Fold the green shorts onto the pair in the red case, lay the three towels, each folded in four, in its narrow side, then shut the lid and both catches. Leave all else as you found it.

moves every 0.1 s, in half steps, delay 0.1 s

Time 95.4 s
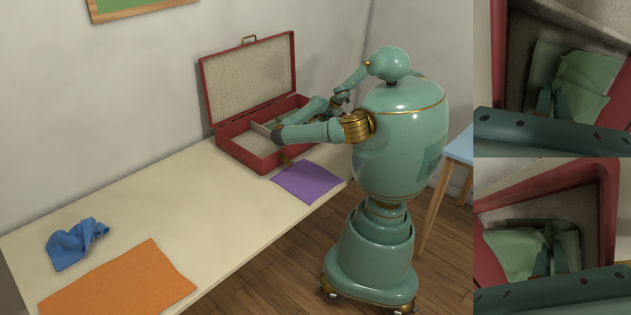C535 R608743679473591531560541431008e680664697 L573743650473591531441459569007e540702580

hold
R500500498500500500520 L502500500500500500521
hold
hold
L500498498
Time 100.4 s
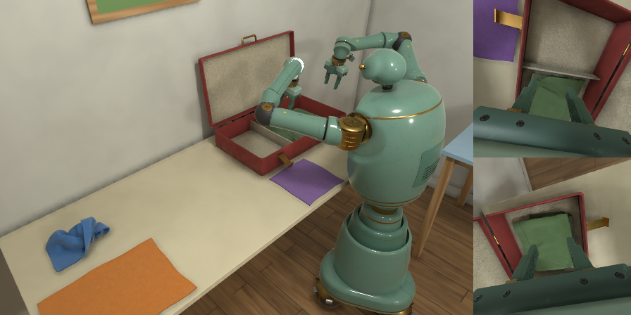C535 R612693680487598515564519426051e691639681 L547693625487598515436480574051e521664557

B495530501
B494533501
B493535500
B493538500
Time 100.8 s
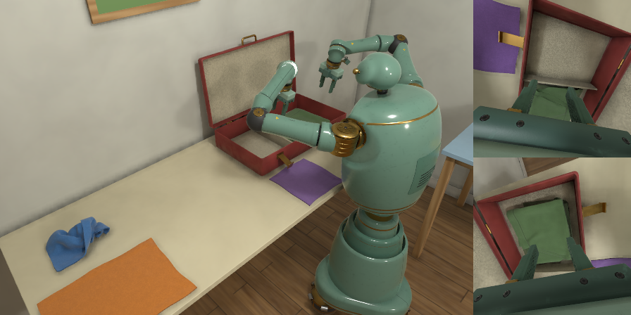C535 R603693670487598515564519426051e682639671 L539693614487598515436480574051e513664547

B493540500
B493542500
B492544500
B491547500
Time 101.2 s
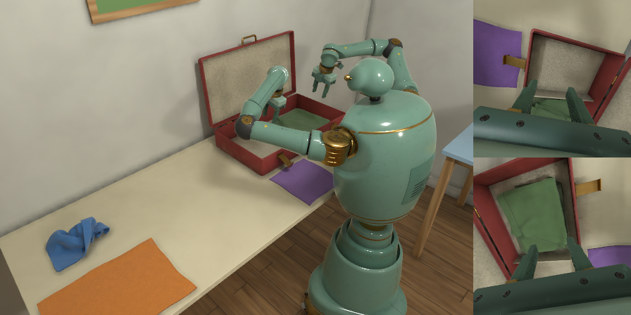C535 R592693656487598515564520426051e671639657 L527693601487598515436480574051e501664533

B491548501
B491549501
B491551500
B491553500
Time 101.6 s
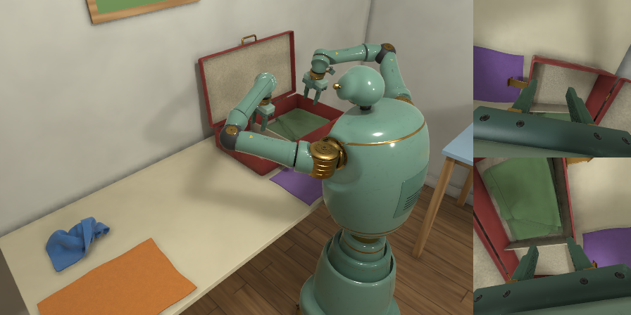C535 R578693639487598515564520426051e657639641 L514693584487598515436480574051e488664516

B491554500
B490557500
B489557501
B489557501
